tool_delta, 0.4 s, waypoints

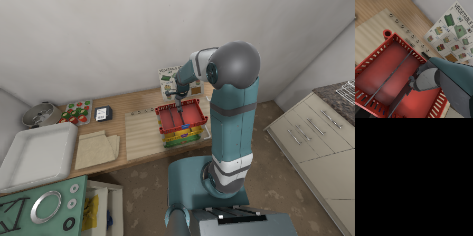R 18 624 440, 13 80 -58, -18 60 78, 0, tips 25 55 115, 20 42 64, 5 40 112. Base. Head -4 58. Camera 935, 0 84 54, 100 0 0

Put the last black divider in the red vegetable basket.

R500500500500500500500t509499500i500499501m500500500 B500500500
